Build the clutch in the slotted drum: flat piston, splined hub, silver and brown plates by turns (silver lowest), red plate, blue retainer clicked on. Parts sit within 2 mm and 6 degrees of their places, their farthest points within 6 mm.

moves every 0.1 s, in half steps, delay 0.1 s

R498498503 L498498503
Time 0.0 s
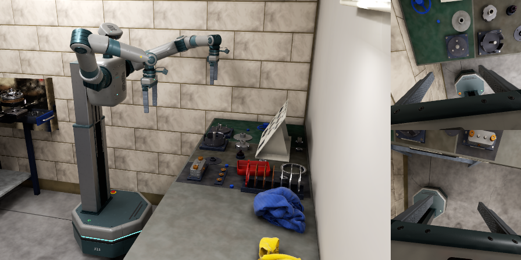C520 R439646729500600500479500402128e362553701 L529635848500600500479500402128e475580913

R498492503 L498494503
R498480503e507484500 L498482503e502486494
R499462502e507464500 L498464503e502468494
R499444502e507448500 L496444502e502450494
R498430503e505438504 L496430502e502442491
R498430503e505438504 L498428503e502442491
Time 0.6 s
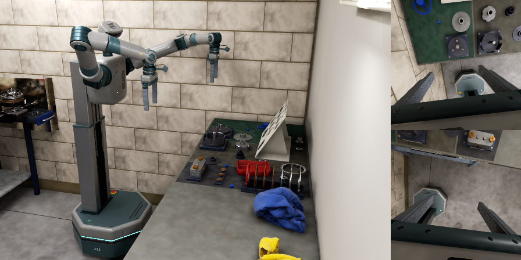C520 R439640729500600500479500402128e362547701 L529629848500600500479500402128e475574912

R498432503e505438504 L498432503e502442491
R498438503e509442502 L498438503e502444494
R498438503e509442502 L498440503e502444494
R498440503e509442502 L498442503e502446494
R498448503e510444500 L498450503e504450495
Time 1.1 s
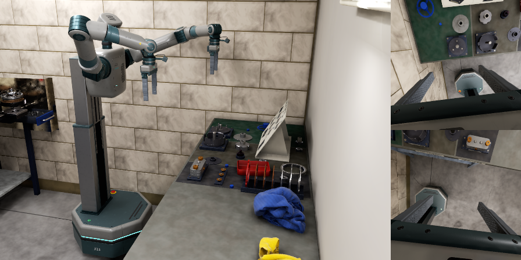C520 R439627729500600500479500402128e362535701 L529616848500600500479500402128e475562912

R498464503e513456500 L498464503e504462498
hold
hold
R499496502
hold
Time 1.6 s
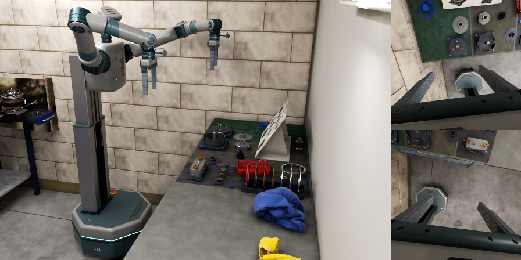C520 R439622729500600500479500402128e362529701 L529611848500600500479500402128e475557913

hold
hold
B500500499
B502497493
B505491482
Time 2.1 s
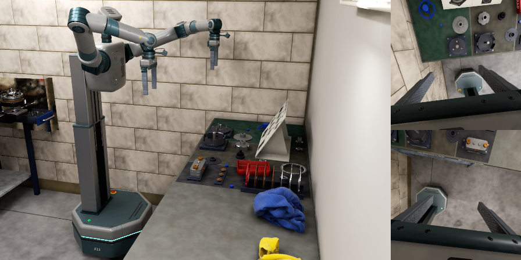C520 R438622728500600500478500402128e361529700 L529611846500600500478500402128e476557911

B509485470
B512480459
B515475448
B517470439
B519466432
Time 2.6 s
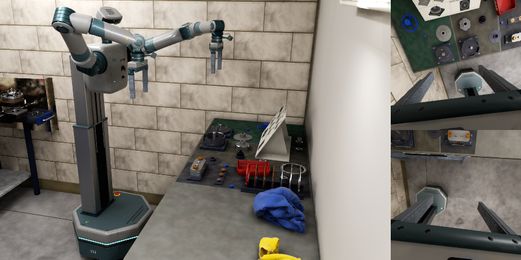C520 R422622702500600500463500407128e341529687 L531611804500600500463500407128e488557877

B520463426
B521461422
B521461420
B521461420
B521462422
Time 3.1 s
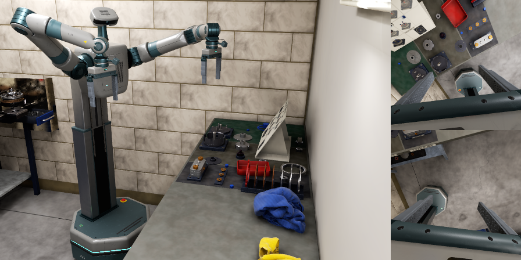C520 R383622664500600500438500421128e301529673 L516611731500600501438500421128e495556814

B520464426
B518467432
B516471439
B514475449
B512480459
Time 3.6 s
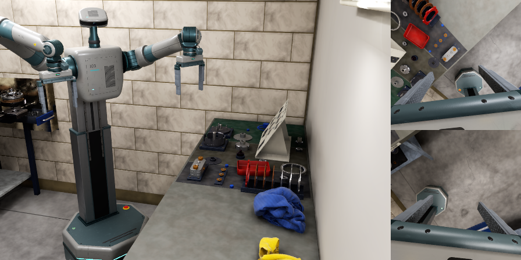C520 R343622642500600501421501438128e266529670 L487611676500600501421501438128e488556761

B509486471
B505493483
hold
hold
hold
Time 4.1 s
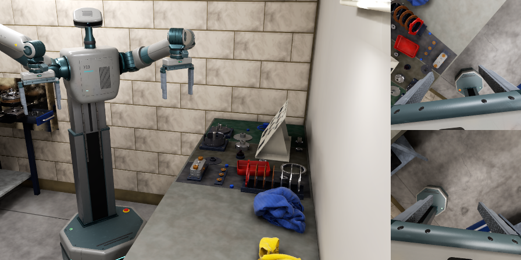C520 R333622638500600500418500443128e258529670 L480611664500600501418500443128e484556749

hold
hold
hold
hold
hold
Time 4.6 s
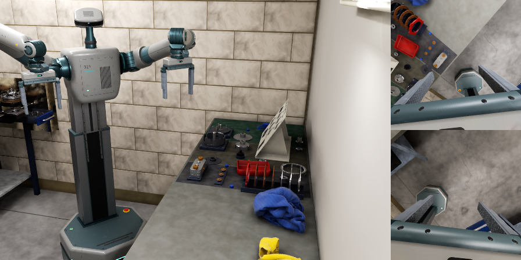C520 R333622638500600500418500443128e258529670 L479611664500600501418500443128e484557748

hold
hold
hold
hold
hold
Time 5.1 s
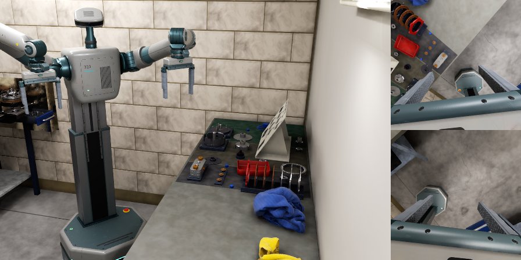C520 R333622638500600500418500443128e258529670 L480611664500600500418500443128e484556749

hold
L504502505499500502500
L505508506498502503500
L511516506498504506500
L514522505497506508500e516534499
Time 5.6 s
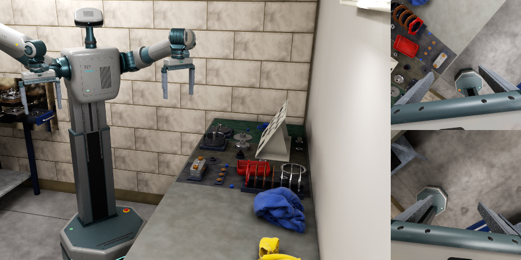C520 R333622638500600500418500443128e258529670 L480612664499600500418499443128e485557749

L520530507497508510500e520546500
L524538508496508512500e525556504
L530546513495508514500e530564507
L533552515495510514500e530568513
L541558519492510514500e535578519
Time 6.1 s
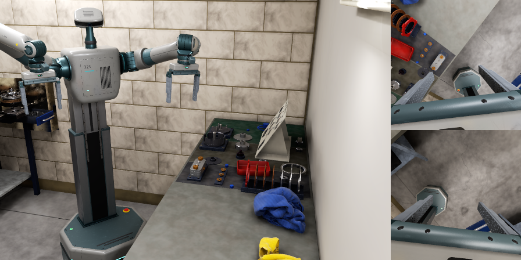C520 R333622638500600500418500443128e258529670 L485620665491600498415491448128e490568751

L547564524491510516500e536582525
L555572530489510517500e538590529
L561580536489510517500e537594541
L570586543488508516500e537598543
Re508498496 L576590553488506516500e534602554
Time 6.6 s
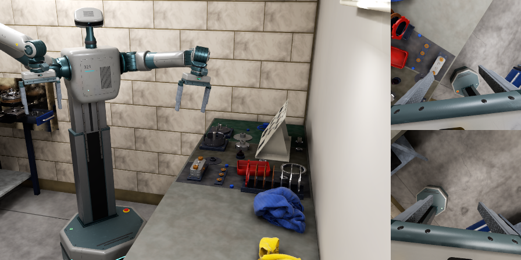C520 R333622638500600500418500443128e257529670 L496634670479597492413478455128e498585759

L583594563486506515500e530606560
L589600575488504513500e529604567
L595604587487502510500e526606575
L601606599488502509500e520600583
L602606613489500504500e517596591
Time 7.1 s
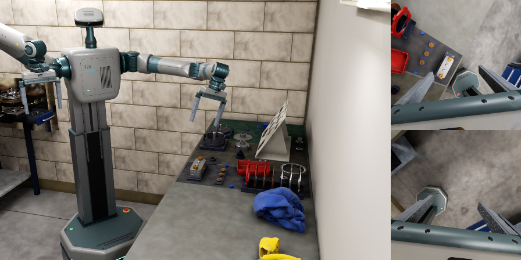C520 R333622638500600500418500443128e258529670 L513654684470594485415466460128e505605774

L606606628490498503500e513590595
L606604641493498500500e507582603
L608600655494496498500e503576605
L605594666496496495500e499566607
L602588676499496492500e495558609
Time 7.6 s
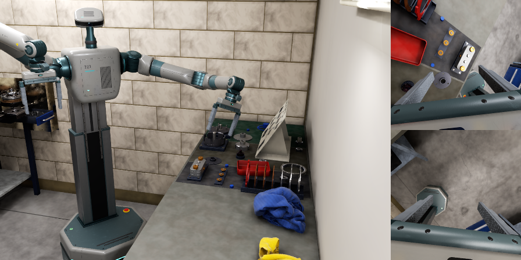C520 R333622638500600500418500443128e258529670 L535675711469593479416463461128e507622795

L598578685500498490500e492546610
L593568691502498487500e489536610
L589556696504498485500e488526609
L583546699508498483500e486518605
L577532697509500484500e485510596
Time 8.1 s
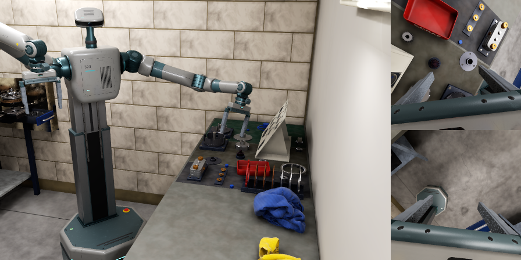C520 R333622639500600500418500443128e258529670 L554689748477595479414470459128e505629818

L569520690511500483500e485502592
L562508686512502484500e486494585
L557498676513502482500e485490579
L550490666515504484500e487484570
L544482654515504484500e486482565
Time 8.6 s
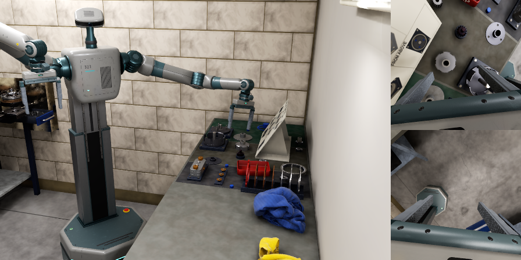C520 R334622639500600500418500443128e258529670 L568691784488598486411483459128e502628836

L539476640514504485500e488480556
L534472627512504487500e491478548
L530470613511504488500e491478541
L523470598513504490500e493476535
L518472582512504491500e494480528
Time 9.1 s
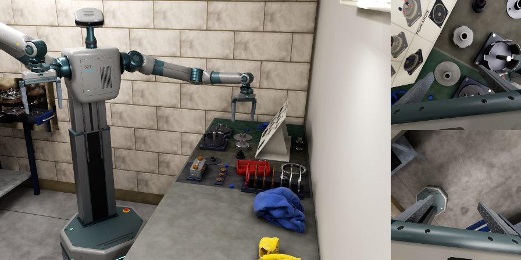C520 R334622639500600500418500443128e258529670 L575687809496600495408494460128e500624847

L515474567510504493500e494484521
L511478551506504495500e496486515
L507484538505502496500e498490509
L503488522e498496503
hold
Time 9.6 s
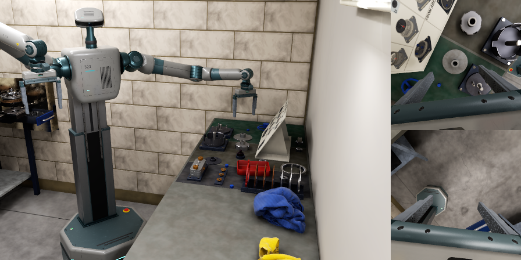C520 R334622639500600500418500443128e258529670 L578683819500600499407499462128e499620851

hold
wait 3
L494496501
L493494502
hold
hold
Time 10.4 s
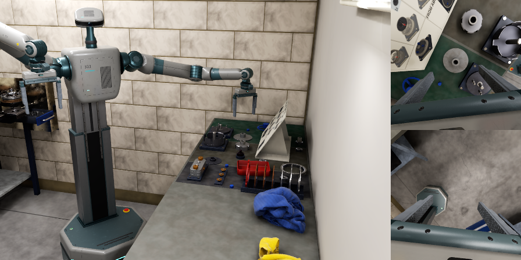C520 R334622639500600500418500443128e258529670 L578683820500600500407500462128e499620851

L494496501
hold
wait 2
L497516500501502498487
L497538500501502498463
L497570500
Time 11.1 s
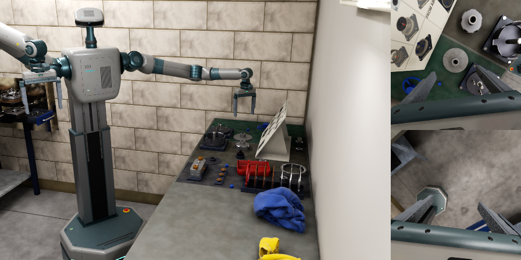C520 R333622639500600500418500443128e258529670 L578685820500600500407500463091e499621851

L496590502498500499481
L498596503
L498592503498500499489
L499578502
L497564500501500498495
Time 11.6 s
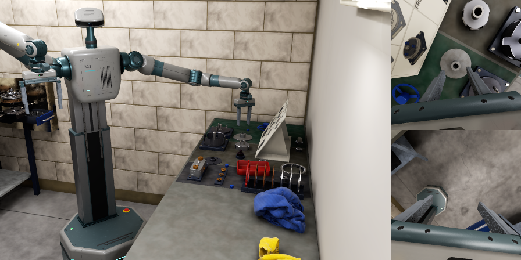C520 R334622639500600500418500443128e258529670 L578703820500600499407500463061e497629848

L497546500
L496532499
L497518500
hold
hold
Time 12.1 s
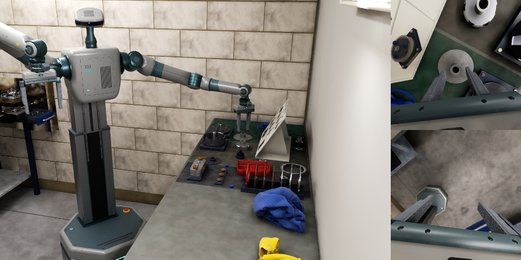C520 R334622639500600500418500443128e258529670 L578710820501600500407500463056e497633846

hold
hold
L497514500
L497530500
L497544500
L497546500
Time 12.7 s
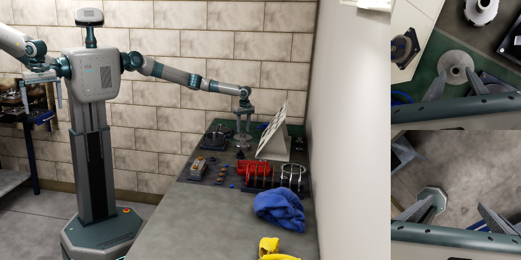C520 R333622639500600500418500443128e258529670 L578714820500600500407500463056e497635844

L499538502
L497528500
L497514500
hold
L496500502
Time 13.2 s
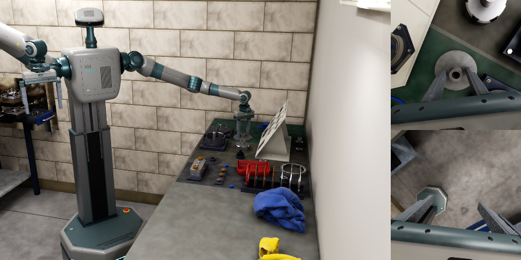C520 R334622639500600500418500443128e258529670 L578720820501600500407500463056e497637842

hold
L497498500500500500460
L497498500500500500460
L497496500500500500462
hold
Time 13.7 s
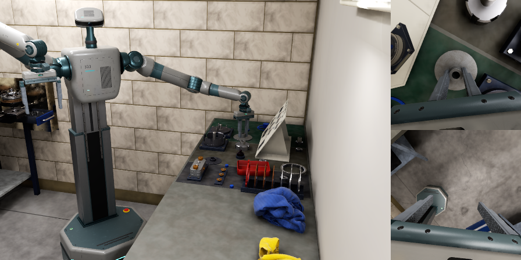C520 R334622639500600500418500443128e258529670 L578720820500600500407500463035e497637842

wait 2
L497472500
L497444500
L497404500
L493374500
L480358493500506500500
L465360483500510500500
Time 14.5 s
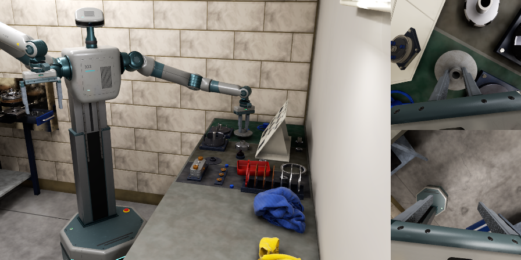C520 R334622639500600500418500443128e258529670 L578707820501600500407501463035e497630849

L439386468500518500500
L412416451500526500500
L391446435500532503500
L378464425500536503500
L373476419500538503500
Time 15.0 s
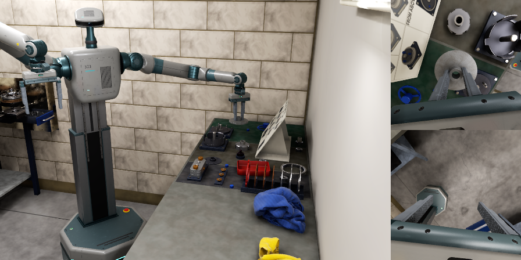C520 R334622639500600500418500443128e258529670 L565688812502600501403502477035e494619862

L373482416499538502500
L374484414499538502500
L377486414499538502500
L386494416499536502500
L398506423498532503500
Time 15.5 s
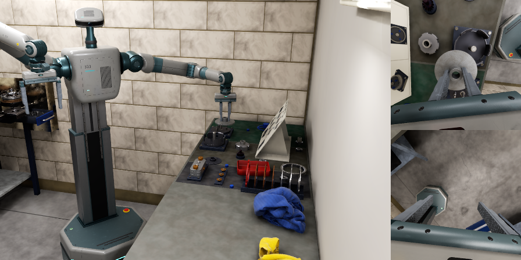C520 R334622639500600500418500443128e258529670 L541685795502600501400501502035e492619865

L423526439496524502500
L449544461497516500500
L473548479
L486540492
L492524497
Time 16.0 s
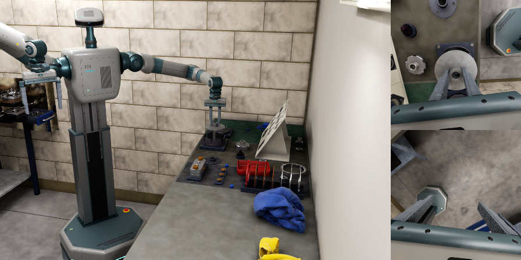C520 R334622638500600500418500443128e258529670 L529692785501600500401501516035e492624863

L496510499
hold
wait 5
L499496502
hold
hold
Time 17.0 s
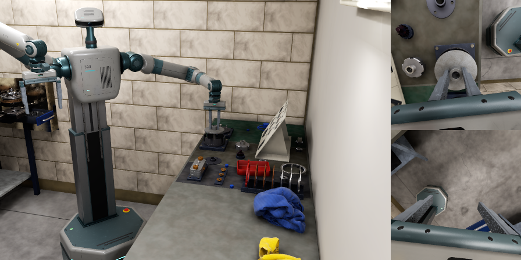C520 R333622639500600500418500443128e258529670 L529695785501600500401501516035e492625862

L498496503
hold
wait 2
L497506500499500502500
L498516499
L498526499
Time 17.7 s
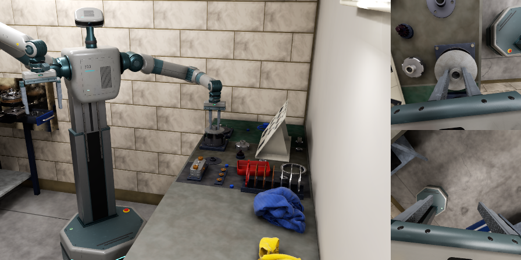C520 R333622639500600500418500443128e258529670 L529696785500600499401500516035e491626862

L500534500
L499546502
L498560503
L496566502
L497564500
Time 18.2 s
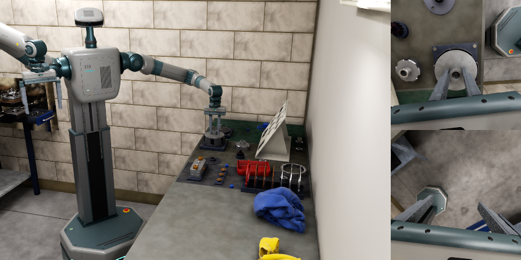C520 R333622639500600500418500443128e258529670 L529705785500600499401500516035e490631861

L498558503
L498560503
L499558502
L498556503
L498552503
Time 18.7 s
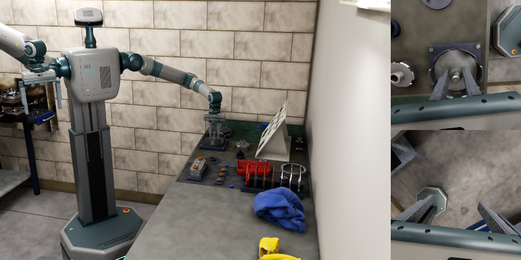C520 R333622638500600500418500443128e258529670 L529714785500600499401500516035e489636859

L498548503
L498550503
hold
hold
hold
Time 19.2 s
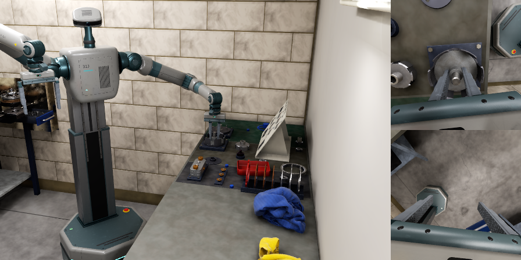C520 R332622638500600500418500443128e259529669 L529714785500600500401500516035e489637859

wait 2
L498536503
L498522503
L498508503
L498494503
L498492503
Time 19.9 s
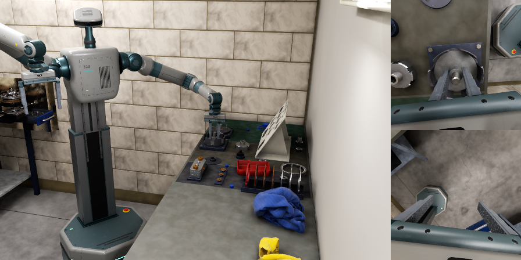C520 R333622638500600500418500443128e259529670 L529714785500600500401500516035e489636859

hold
hold
hold
hold
hold
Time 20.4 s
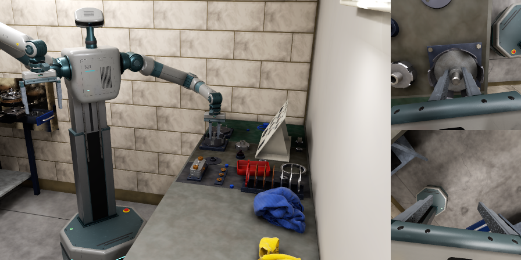C520 R333622638500600500418500443128e258529670 L529714785500600500401500516035e489636860

L499492502498500499521
hold
hold
L497500500
L497496500
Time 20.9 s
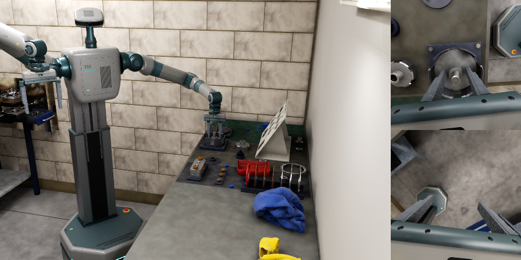C520 R333622639500600500418500443128e258529670 L529713785500600499401501516056e489635860

L497474500
L497442500
L500404500e517452508
L504378501500502500500e521440506
L528370499499502502500
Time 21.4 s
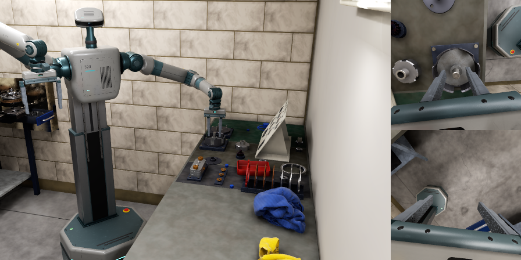C520 R333622639500600500418500443128e258529670 L529701785501600499401501516056e491628862

L556378495496504502500
L594412491492504504500
L621446486490504503497
L637472481490502503500e531546406
L642486475492500501500e534550385
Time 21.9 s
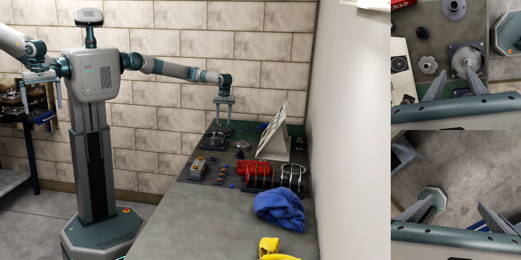C520 R333622639500600500418500443128e258529670 L547685783498600494402499518053e496626853

L637498466496498499500e539540366
L627512458500494497500e537528355
L596544463501492496500
L561576473
L528594486
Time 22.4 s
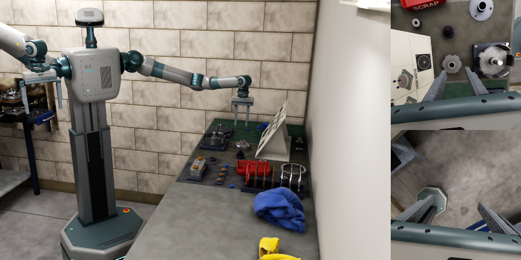C520 R334622638500600500418500443128e258529670 L570689776497600492401498515053e502632830

L511592496
L502574501
L499554502
L499530502
L497514500
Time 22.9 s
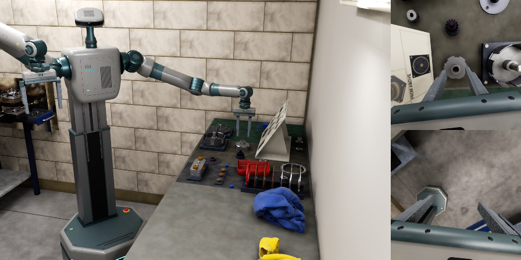C520 R333622639500600500418500443128e258529670 L572704776499600492401500515053e501638826

L497504500501500498500
L497500500
hold
hold
L497514500
L497532500
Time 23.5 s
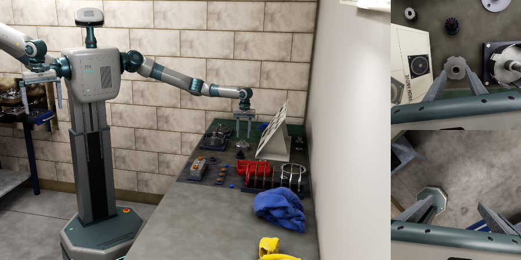C520 R333622639500600500418500443128e258529670 L572704775499600493401500515053e501638826

L497546500
L497548500
L497540500
L496528502
L497516500
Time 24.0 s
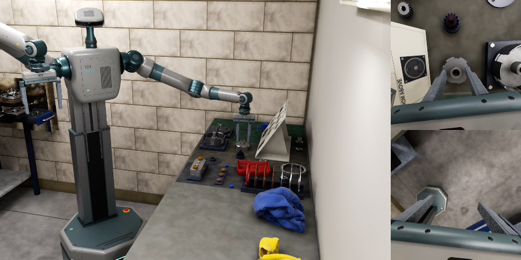C520 R334622639500600500418500443128e258529670 L572713775499600493401500515053e499641824

hold
hold
hold
L498498503500498500460
L498496503500498500460
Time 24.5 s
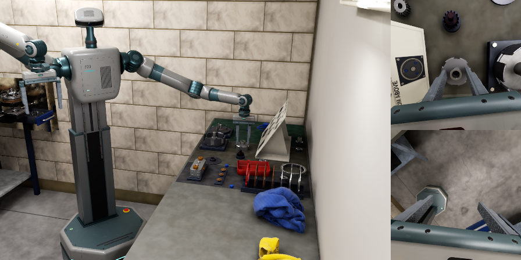C520 R333622639500600500418500443128e258529670 L572715775499600493401500515053e499642823

L496496502500500500460
L497496500500500500490
L497496500500500500490
L497496500500500500490
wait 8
L497472500
L497444500
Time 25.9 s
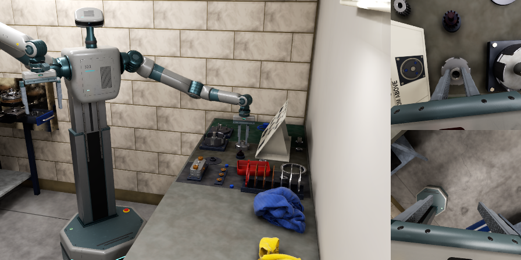C520 R333622639500600500418500443128e258529670 L572715775499600493401500514031e499642823

L497404500
L493376500
L484356501498498499500
L470356500498494499500
L439378501496488499500
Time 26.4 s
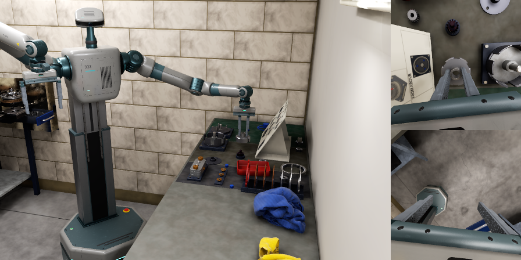C520 R334622639500600500418500443128e258529670 L571696775499600493401500514031e501634829

L406406504494482501500
L379436511494480501500
L365456518494482501500
L368470525e470464605
L374478530500494503500e475432602
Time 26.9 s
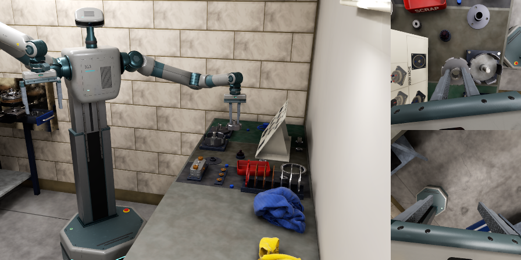C520 R334622639500600500418500443128e258529670 L553681777502599489400502502031e496630850

L385486533505500504500e479422590
L393500534506504502500e477436576
L407516533506506502500e476472555
L432536526e477504533
L458546516e483522515
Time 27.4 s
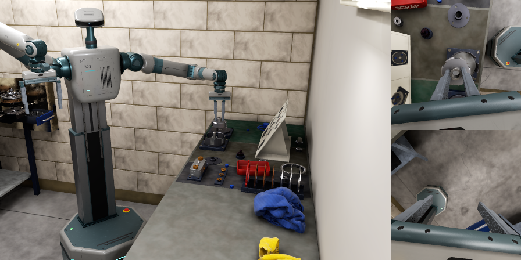C520 R333622639500600500418500443128e258529670 L532681783501600492400501503031e492621864

L478544509e491518506
L489530504e496514499
L495514504
L496504502500500500500
hold
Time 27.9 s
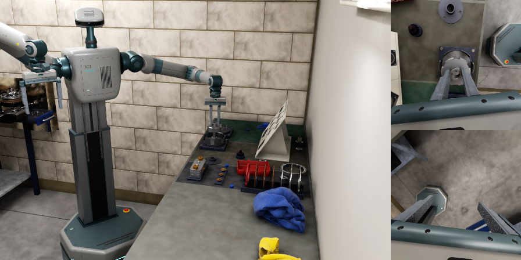C520 R334622639500600500418500443128e258529670 L529689784500600493400500504031e490624865

hold
hold
L496502502
L498512503
L496522505
L498526503
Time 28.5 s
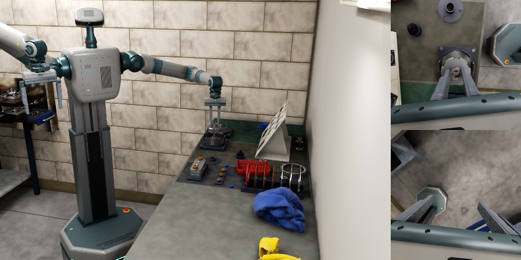C520 R334622639500600500418500443128e258529670 L529691785500600493400500503031e490625865

L496538502
L497548500
L497552500
L496548502
L497538500
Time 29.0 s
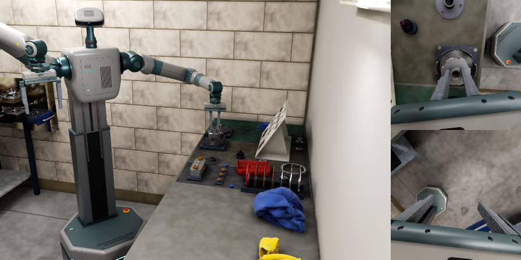C520 R334622639500600500418500443128e258529670 L529700785500600493400500503031e488630865

L496528502
hold
L497504500
hold
hold
